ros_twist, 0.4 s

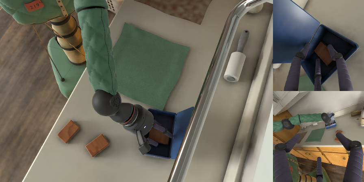R 516 -247 296, 35 92 -18, 93 -34 10, 102. L 830 220 45, 46 51 -73, 49 -83 -27, 57. Camera 916 115 802, -32 11 -94, 36 93 -2

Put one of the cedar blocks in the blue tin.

right_twist: {linear: {x: 0.000, y: 0.000, z: 0.000}, angular: {x: 0.00, y: 0.00, z: 0.00}}
right_gripper: {position: 0.102}
left_twist: {linear: {x: -0.030, y: 0.017, z: 0.005}, angular: {x: -0.49, y: -0.28, z: 0.18}}
left_gripper: {position: 0.028}
